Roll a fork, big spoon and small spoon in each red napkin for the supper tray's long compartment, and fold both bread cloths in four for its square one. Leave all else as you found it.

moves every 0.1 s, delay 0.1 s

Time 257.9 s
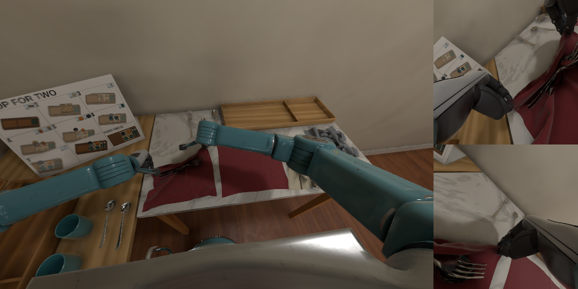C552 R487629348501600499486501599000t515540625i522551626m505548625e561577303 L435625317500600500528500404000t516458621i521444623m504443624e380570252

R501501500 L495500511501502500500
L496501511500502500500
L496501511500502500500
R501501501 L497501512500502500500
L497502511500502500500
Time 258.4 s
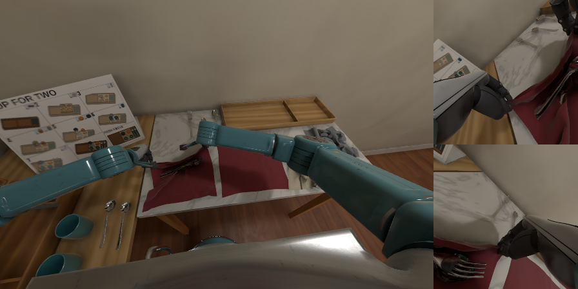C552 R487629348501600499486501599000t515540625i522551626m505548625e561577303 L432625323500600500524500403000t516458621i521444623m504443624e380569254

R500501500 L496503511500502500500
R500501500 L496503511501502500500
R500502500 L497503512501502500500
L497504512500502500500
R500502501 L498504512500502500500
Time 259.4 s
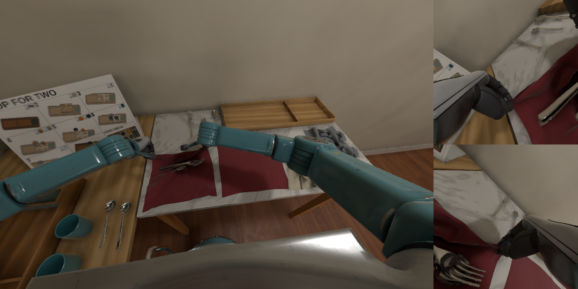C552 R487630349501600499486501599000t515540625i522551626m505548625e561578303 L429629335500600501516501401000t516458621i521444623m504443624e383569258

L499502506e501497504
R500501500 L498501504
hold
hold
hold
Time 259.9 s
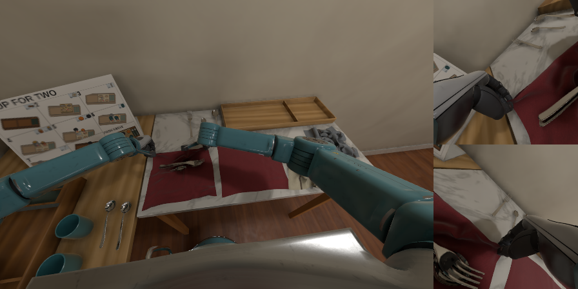C552 R487631349501600499486501599000t515540625i522551626m505548625e561578303 L429630338500600501514501401000t516458621i521444623m504443624e383569259

hold
R500502500
R501505500
R501507500
R500506500i497480491
R500504501t502521491i498487494m500497497
R500502502t501511496i499494497m500500499
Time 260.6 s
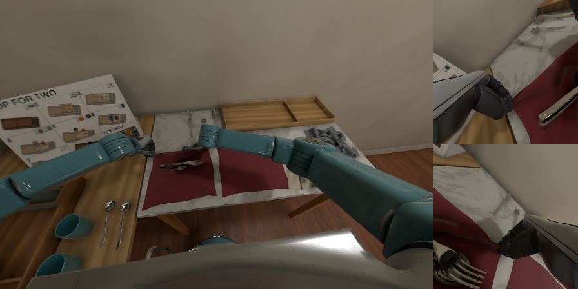C552 R488633349501600499486501599000t515540625i522551626m505548625e561579302 L429630338500600501514501401000t516458621i521444623m504443624e383569259

R500500503t500497499i499508501m500509500
R499499503t500500499i498502499m500504500
R499496503t500494499i498507499m500509500
R500494503t500489500i499510499m500511500e500494504
R500495502t500486500i500514500m500513500
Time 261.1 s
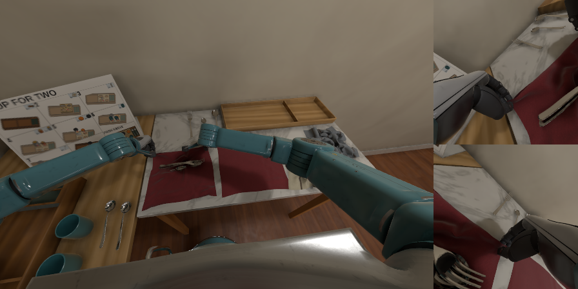C552 R487633350501600499486501599004t515538624i521556625m504557625e560578303 L429630338500600501514501401000t516458621i521444623m504443624e383569259

hold
hold
hold
R500497500m500501500 L500500500499501500500
R500495499501499501500t500497500i500502500m500503500 L500500500500502499500
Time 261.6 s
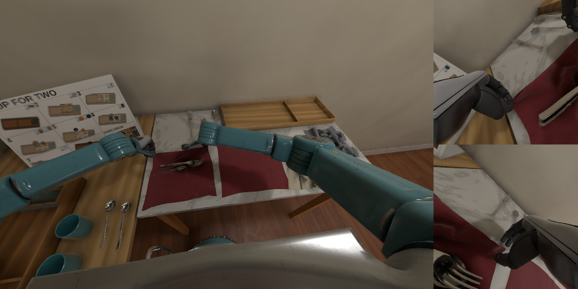C552 R487632351501600499486501599028t515526624i521568625m504568625e560577303 L429631338500600501514501401000t516458621i521444623m504443624e383569259

R499491499503498501500 L500500500500503498500
R498488498503497501500t500497500i500503500m500503500 L500500500500504498500
R494486496504496502500t500496500i500503500m500503500 L499500500501504498500
R491488493505496502500i500503500 L499500500501504498500
R487491489505496502500t500496500i500504500m500504500 L500500500500505498500
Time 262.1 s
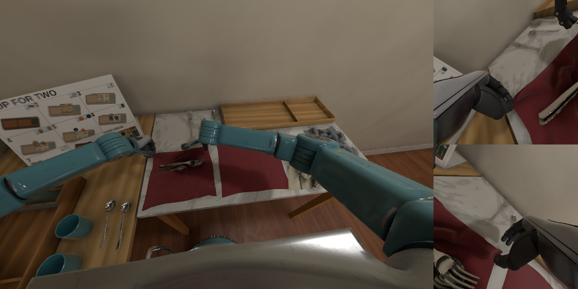C552 R486626350498600505481495598036t515521624i521572625m504573625e562577304 L429631338503600501508501400000t516458621i521444623m504443624e382568258

R483493487505496501500 L500500500500504498500
R480495486506496501500t501496500i500504500m500504500 L500501500500504498500
R480496486506496502500 L499501500501504499500
R480498486505496502500t500496500i500504500m500503500e490502499 L499500500501503499500
R480499486505496501500 L500500499500503499500
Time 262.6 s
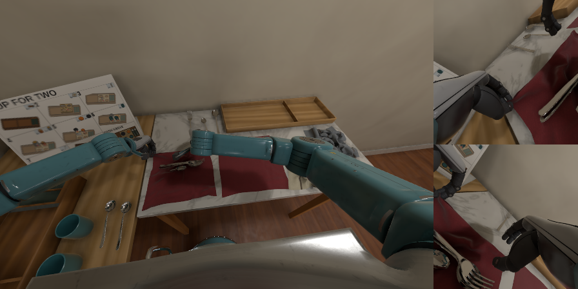C552 R477623344495599514475485596045t515517624i521577625m504577625e559578303 L429631338506600501501501400000t516458621i521444623m504443624e381567257

R480501487505496501500t500496500i500503500m500503500 L500500500500503499500
R480502487505496501500 L500500500500502499500
R480504487505496501500t500497500i500503500m500503500 L500501500500502499500
R479505487505496501500 L500501500500502499500
R480506488505497501500t500497500i500503500m500503500 L500500500501502499500
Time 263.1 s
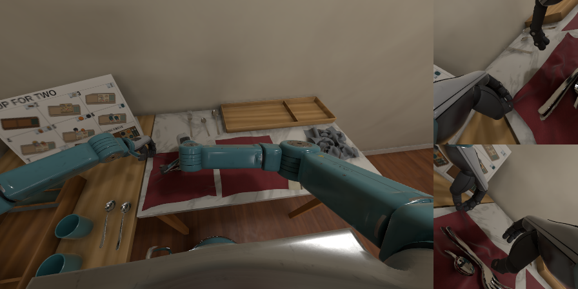C552 R466623337491597523469476592053t515513624i521581625m504581625e552580301 L429631338508600501496502400000t516458621i521444623m504443624e380566256

R483507489504497501500
R487509491503497501500i500502500m500502500 L500500500500501500500
R491509495503498501500e494502497 L500501500500501500500
R495509498
R498506499
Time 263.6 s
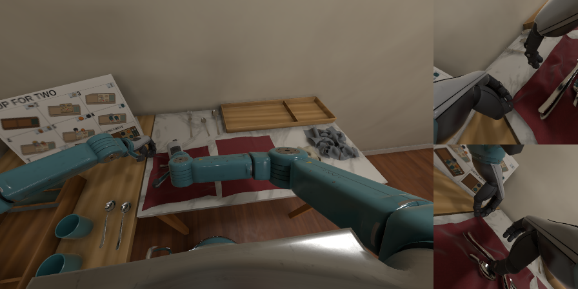C552 R458627332489595529465469588059t515510624i521584625m504584625e546583297 L429631338509600502493502400000t516458621i521444623m504443624e380566256

R500504499
hold
hold
hold
R501502499
R501504498
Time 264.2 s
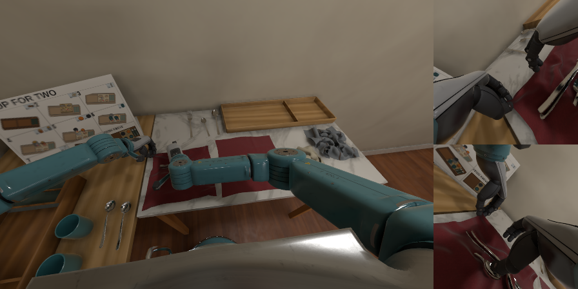C552 R458629332488595529465468588059t515510624i521584625m504584625e546583297 L429631338509600502493502400000t516458621i521444623m504443624e380566256

R501505498
R500504500
R500503500
R500503500
hold
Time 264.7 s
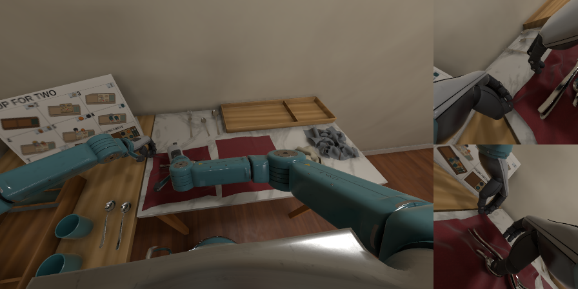C552 R458631331488595529465468588059t515510624i521584625m504584625e546584296 L429631338509600502493502400000t516458621i521444623m504443624e380566256

Rt500498501
hold
hold
R502503500
R504503500
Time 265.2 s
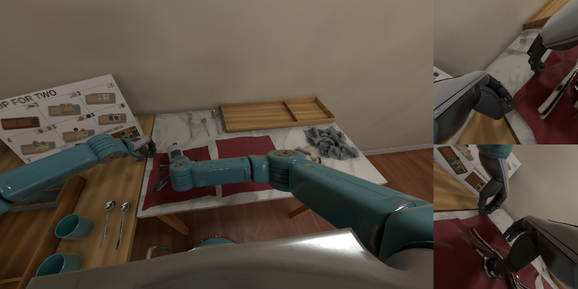C552 R458631331488595529465469588060t515510625i521584625m504584625e546584296 L429631338509600502493503400000t516458621i521444623m504443624e380566256

R505503499
R506503499t500498500
R507503499
R508503499
R508503499
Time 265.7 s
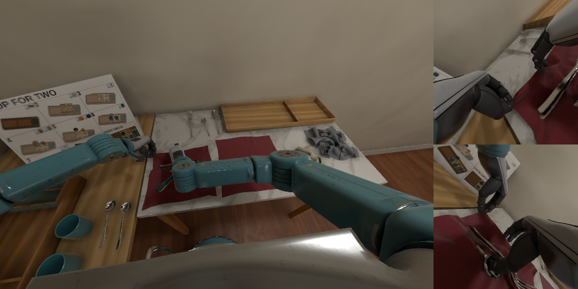C552 R460631330488595529465469588060t516510625i521584625m504584625e548585296 L429631338509600502493503400000t516458621i521444623m504443624e380566256

R508503499
R508502498
R508502498t499498499
R508502498
R507502498
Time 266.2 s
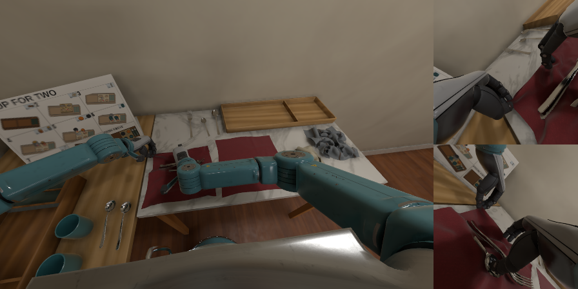C552 R464631329488595529465469588060t516509625i521584625m504584625e552585296 L429631338509600502493503400000t516458621i521444623m504443624e380566256

R507501498
R507501498e507498502
R507501498
R506501499
R505501498 L500500500
